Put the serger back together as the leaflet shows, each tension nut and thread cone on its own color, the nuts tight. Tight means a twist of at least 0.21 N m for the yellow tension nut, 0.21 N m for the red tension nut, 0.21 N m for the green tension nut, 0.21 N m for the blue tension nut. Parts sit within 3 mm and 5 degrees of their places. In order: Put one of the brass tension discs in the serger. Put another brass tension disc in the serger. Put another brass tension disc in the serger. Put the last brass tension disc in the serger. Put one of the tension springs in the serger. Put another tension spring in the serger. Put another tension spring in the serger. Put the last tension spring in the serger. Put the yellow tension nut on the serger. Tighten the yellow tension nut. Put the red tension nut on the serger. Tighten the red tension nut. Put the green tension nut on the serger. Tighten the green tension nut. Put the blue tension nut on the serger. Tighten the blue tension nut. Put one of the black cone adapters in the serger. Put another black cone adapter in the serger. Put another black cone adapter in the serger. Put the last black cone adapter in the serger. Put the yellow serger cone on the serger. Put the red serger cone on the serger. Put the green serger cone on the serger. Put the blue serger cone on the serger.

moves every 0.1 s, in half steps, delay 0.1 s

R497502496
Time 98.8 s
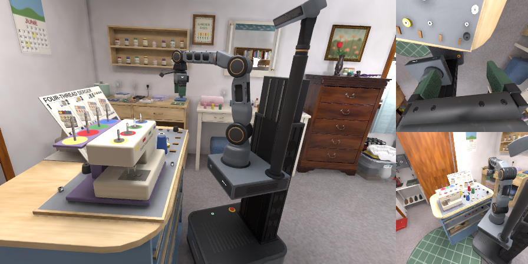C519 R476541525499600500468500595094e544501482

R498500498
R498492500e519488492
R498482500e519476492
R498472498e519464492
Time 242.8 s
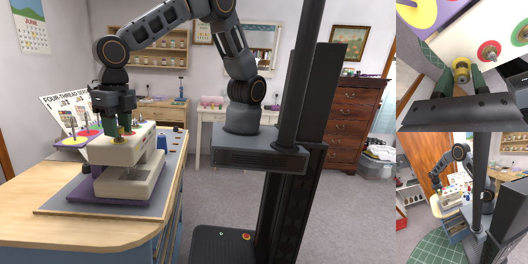C519 R449545370499600500522500598037e509458406

R497502496502386498500
R497502496500388500500
R497502496500386500500
R497502496500386500500
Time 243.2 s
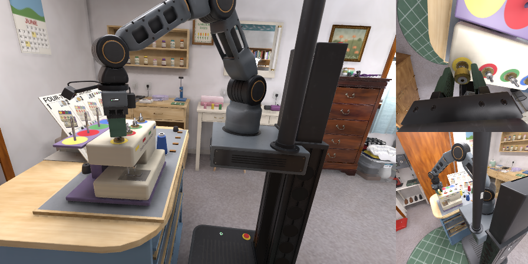C519 R449545370500600500451500587037e509458406

R497502496500386498500
R497502496500386498500
R497502496500386500500
R497502496500386500500
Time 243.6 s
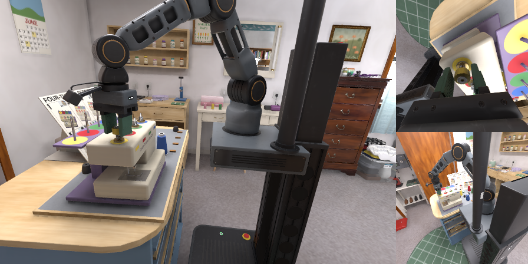C519 R449545370500600500401500513037e509458406

R497502496502386500500
R497502496502386500500
R497504496500386500500
R498502498500386498500
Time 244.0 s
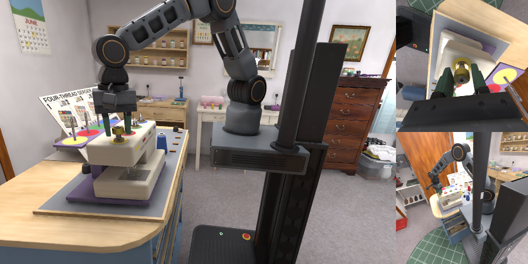C519 R449545369500600501423500436037e509458406

R498502498500386498500
R497502496500386500500
R497502496500386500500
R497502496500392500479
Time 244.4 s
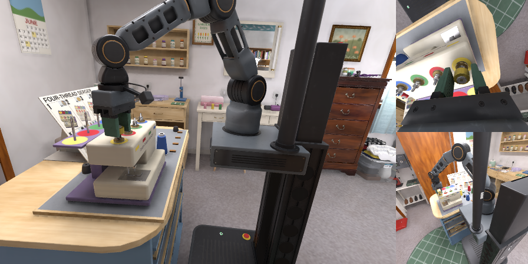C519 R449545370500600500496500400037e509458406

R497502496500428498500
R497502496500474500500
R497502496500536500500
R497502496500584500500
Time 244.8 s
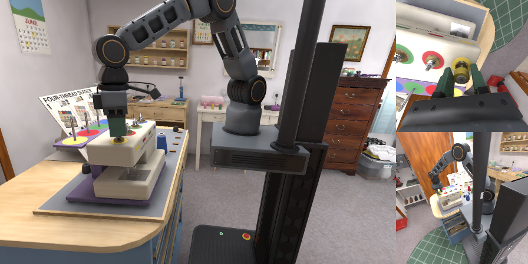C519 R449545370500600500537500407031e509458406

R497502496500610500500
R497502496502614500500
R497502496502616500500
R497502496500614500500
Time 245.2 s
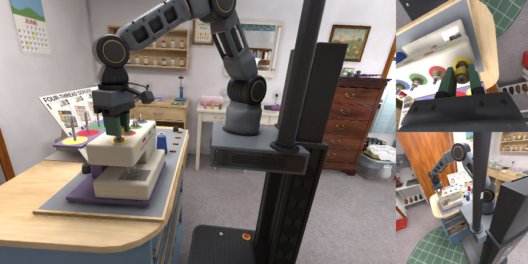C519 R449545370500600500468500405027e509458406

R497502494500614500500
R497502494502614500500
R497502494500616502500
R497502494502614502500
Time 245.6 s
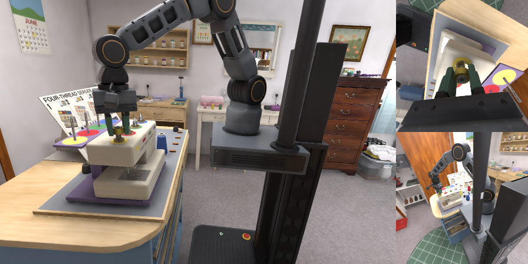C519 R449545370500600500405500470027e509458406

R497502494502614500500
R497502494500614500500
R497502494500614502500
R497502494500614502500
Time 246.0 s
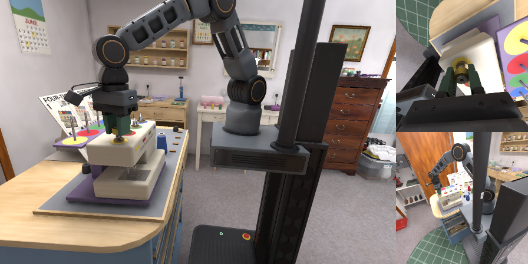C519 R449545370500600500413500549027e509458406

R497502494500614502500
R497502494500614502500
R497502494500614502500
R497502494502614502500
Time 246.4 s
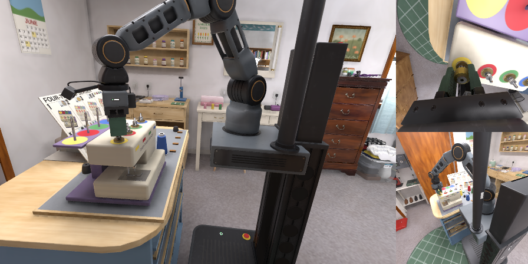C519 R449545370500600500479500598027e509458406

R497502494502612502500
R497502496502614502500
R497502496500614502500
R497502496502614502500
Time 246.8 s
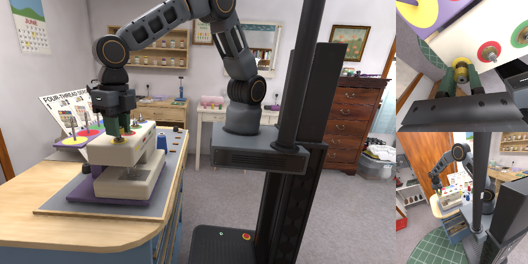C519 R449545370500600500557500582027e509458406

R497502496502614500500
R497502496500614500500
R497502496500614502500
R497502496502614500500
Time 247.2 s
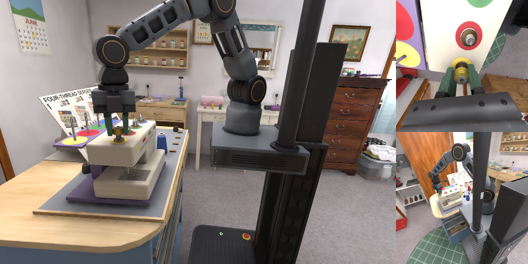C519 R449546370500600500597500523027e509458406

R497502496502614500500
R497502496500606502510
R497502496500572502500
R497502496502534500500
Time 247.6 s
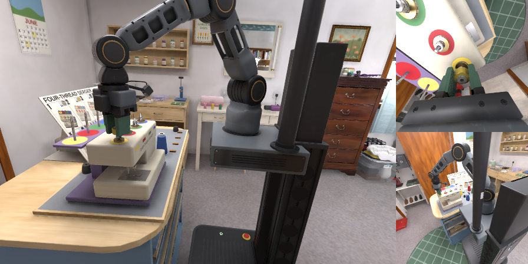C519 R449546370500600500584500446027e509458406

R497502496502510500500
hold
R497502496500500500500
hold
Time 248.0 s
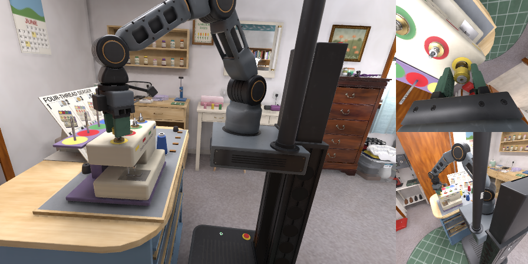C519 R449545370500600500575500433037e509458406

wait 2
R497504496500454500500
R497504496500408500500
R499502496500388498500
R499502496502386498500
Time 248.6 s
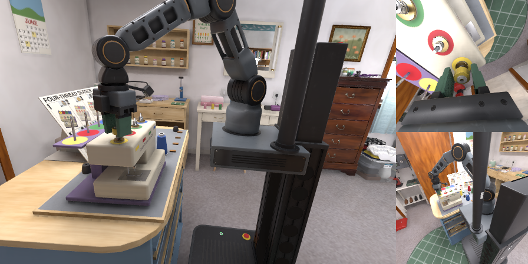C519 R449546370499600500592501460037e509458406

R497502496500386500500
R497502496500386500500
R498502498500386498500
R498502498502386498500
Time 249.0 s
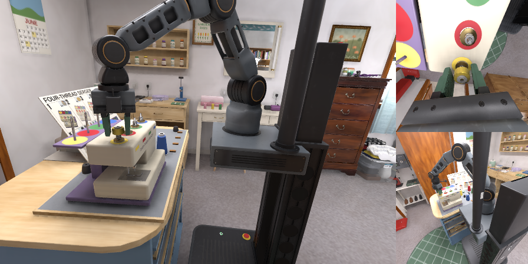C519 R449546370500600500586500550037e509458406

R495502497500386500500
R497502496500386500500
R497502496500386498500
R497502496502386498500
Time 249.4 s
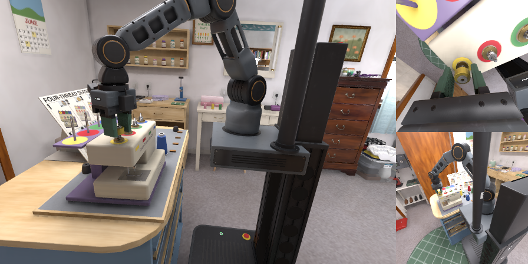C519 R449545370499600500522500598037e509458406

R497504496500386500500
R497504496500388500500
R497502496500386498500
R497502496502386498500
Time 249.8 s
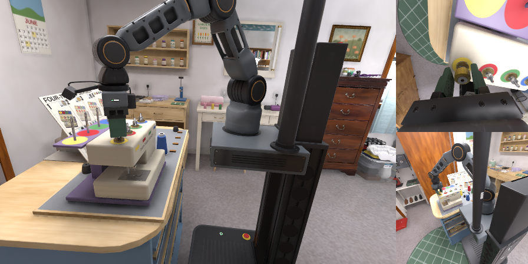C519 R449546370499600500452500588037e509458406

R497502496500386500500
R497502496500386500500
R498502498500386500500
R497502496500386498500
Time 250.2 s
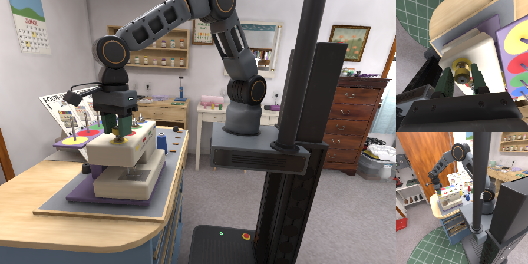C519 R449546370500600500401500513037e509458406

R497502496500386498500
R497502496500386500500
R498502498500386500500
R497502496500386500500
